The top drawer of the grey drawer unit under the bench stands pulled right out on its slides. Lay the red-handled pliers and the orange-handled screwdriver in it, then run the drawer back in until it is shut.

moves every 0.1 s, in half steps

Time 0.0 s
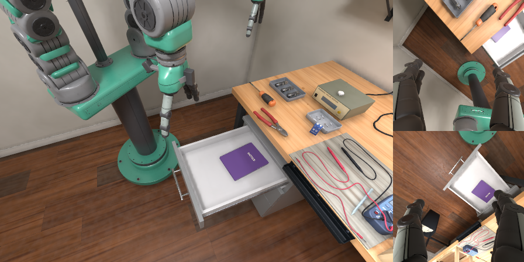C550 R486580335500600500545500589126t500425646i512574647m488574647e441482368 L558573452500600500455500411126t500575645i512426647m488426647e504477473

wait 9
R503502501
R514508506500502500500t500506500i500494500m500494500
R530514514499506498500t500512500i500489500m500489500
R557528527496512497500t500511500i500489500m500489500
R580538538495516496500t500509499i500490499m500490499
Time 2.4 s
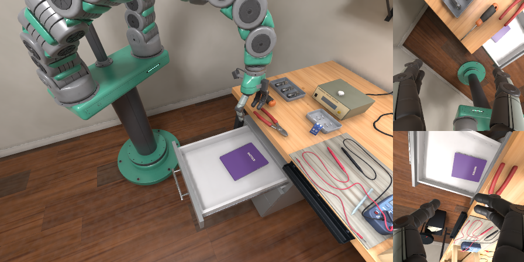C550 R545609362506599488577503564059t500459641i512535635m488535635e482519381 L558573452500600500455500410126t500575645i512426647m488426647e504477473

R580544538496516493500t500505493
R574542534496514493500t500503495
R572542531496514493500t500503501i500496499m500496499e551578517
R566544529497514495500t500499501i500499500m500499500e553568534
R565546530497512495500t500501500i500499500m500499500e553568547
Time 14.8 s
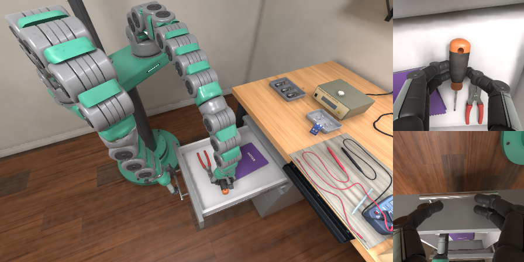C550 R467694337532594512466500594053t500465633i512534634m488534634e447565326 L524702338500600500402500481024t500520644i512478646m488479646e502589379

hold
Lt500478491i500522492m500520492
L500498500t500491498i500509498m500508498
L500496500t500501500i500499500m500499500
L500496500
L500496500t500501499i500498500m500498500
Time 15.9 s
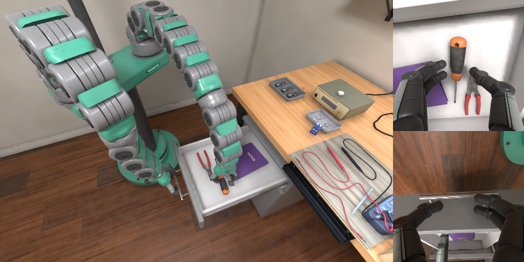C550 R467694337532594512466500594053t500465633i512534634m488534634e447565325 L524695338500600500402500481042t500529645i512469647m488471647e501579379

R513500504 L497382508m500497500
R525500510 L495380521t500502500
R539500514 L491394543
R547500517 L483416567
R560500521502500495500 L480422584
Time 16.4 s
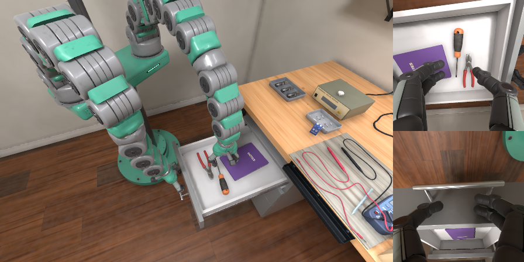C550 R474694339532594512466500594053t500465633i512534634m488534634e451565329 L522666344501600499402500481052t500535646i512466647m488466647e498550385

R580500529504500487500 L477422591
R594502535505502484500 L476424598
R602502538507502483500 L475426600
R606502540506502481500 L479428603
R608502539506500481500 L479430608
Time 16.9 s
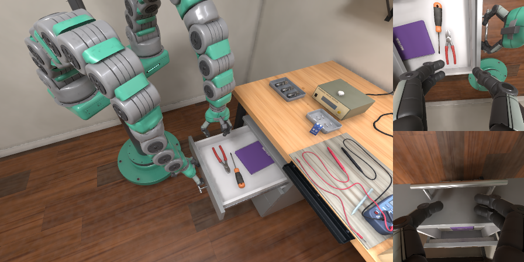C550 R499695348544588516466500594053t500465633i512534634m488534634e462570336 L516645372501600499402500481052t500535646i512466647m488466647e493523402

R606500540506500481500 L482434610
R607500538506502481500 L485440611
R605500538508502480500m500501500 L488442614
R605502538508500480500 L489446615
R607502538505500479500 L492450616
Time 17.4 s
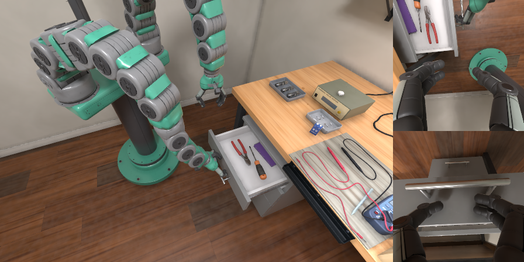C550 R527695358558578522465499594053t500465633i512534634m488534633e473579345 L512629401501600499402500481052t500535645i512466647m488466647e489504426

R605500538506502481500m500501501 L495452617
R605502538506502481500 L496458615e498454598
R605502538506502481500 L498462602
R604500537506502481500 L498472580
R597502536504502482500 L499482555
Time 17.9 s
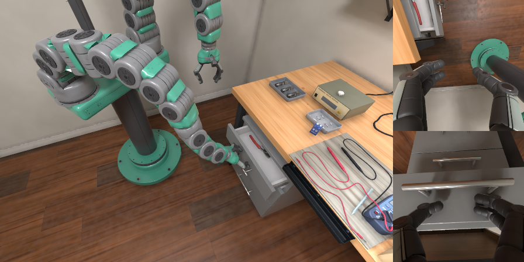C550 R555695368570566527465499594053t500465633i512534634m488534634e483590354 L510618428500600499402500481052t500535645i512466647m488466647e487493450

R579502527503502485500m500502501 L500490527
R559500519503502489500m500502502 L501496511
R543502514503502492500m500501501 L501500502
R534502514
R531500511500500496500
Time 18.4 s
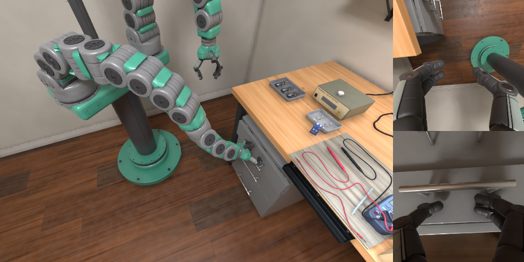C550 R570695374576559528466499594053t500465633i512534634m488535634e487599359 L510617432500600500402500481052t500535645i512466647m488466647e487492452

R527498509500500496500
R516500505
R505502502m500499499
Rm500499500
hold
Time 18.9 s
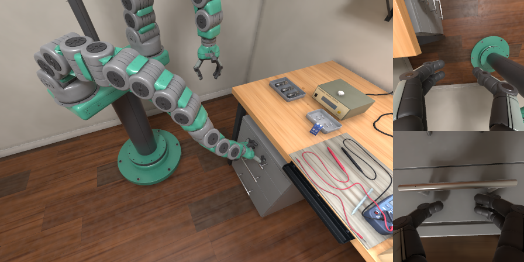C550 R574695375577558528465500594053t500465633i512534634m488536634e488601360 L510617432500600500402500481052t500535645i512466647m488466647e487492452

Rt500499501i500501502m500500502
R490498494t500495506i500503507m500506510
R474496489t500488512i500508511m500508514
R448490482t500488510i500507509m500509512
R424482474i500508506m500507505
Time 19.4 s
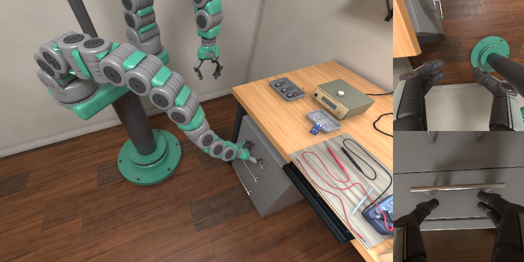C550 R567693372577557528466500594074t500453645i512543645m488545647e486598358 L511617432500600500402500481052t500535645i512466647m488466647e487492452

R413478466i500506503
R413480466m500502499
R430484473
R452490482
R475494490
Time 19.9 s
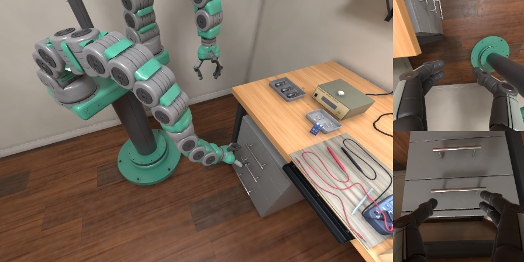C550 R549689366577557527466500594080t500451645i512548647m488548647e478588349 L511617432500600500402500481052t500535645i512466647m488466647e487492452

hold
hold
hold
hold
hold
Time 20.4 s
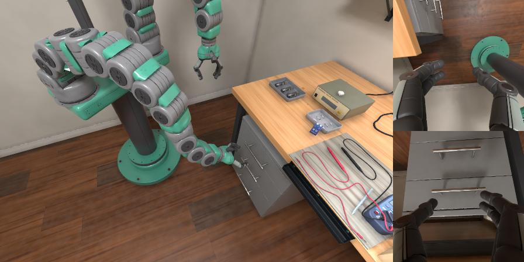C550 R548689366577558528466500594080t500451645i512548647m488548647e477588348 L511617432500600500402500481052t500535645i512466647m488466647e487492452

hold
hold
hold
hold
hold
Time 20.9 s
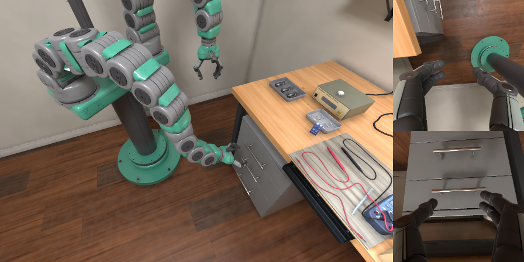C550 R548689366577558528466500594080t500451645i512548647m488548647e477588348 L511617432500600500402500481052t500535645i512466647m488466647e487492452

done
